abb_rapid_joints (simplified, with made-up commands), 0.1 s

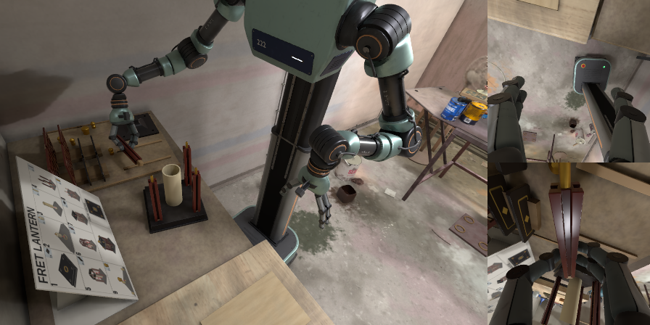R joints 5 35 70 66 -72 155, 475 -394 945, 24 44 -86, -96 -3 -28, 18, tips 0 -18 144, 12 16 146, -12 17 146. L joints -26 26 137 25 -107 110, 269 286 1055, 0 0 -100, 0 -100 0, 126, tips 0 75 145, 12 -74 147, -12 -74 147. Torso joints 945. Base. Camera 804 472 1669, -58 -47 -67, -70 71 11
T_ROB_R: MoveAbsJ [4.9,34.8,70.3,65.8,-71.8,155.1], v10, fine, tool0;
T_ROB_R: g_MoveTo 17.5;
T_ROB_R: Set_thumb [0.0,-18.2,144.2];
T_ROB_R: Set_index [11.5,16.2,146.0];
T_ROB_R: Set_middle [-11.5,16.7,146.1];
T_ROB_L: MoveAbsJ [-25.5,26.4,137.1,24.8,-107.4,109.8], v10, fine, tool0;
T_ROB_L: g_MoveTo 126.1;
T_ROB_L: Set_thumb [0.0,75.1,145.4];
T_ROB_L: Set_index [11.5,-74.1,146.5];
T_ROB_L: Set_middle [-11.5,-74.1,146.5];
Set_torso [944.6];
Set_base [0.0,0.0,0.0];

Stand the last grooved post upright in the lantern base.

T_ROB_R: MoveAbsJ [-1.6,35.1,80.9,67.0,-65.0,139.9], v500, fine, tool0;
T_ROB_R: g_MoveTo 3.1;
T_ROB_R: Set_thumb [0.0,5.3,133.3];
T_ROB_R: Set_index [11.5,-2.7,138.6];
T_ROB_R: Set_middle [-11.5,-1.9,138.5];
T_ROB_L: MoveAbsJ [-25.5,26.4,137.0,24.8,-107.4,109.8], v10, fine, tool0;
Set_base [-0.1,0.2,0.0];
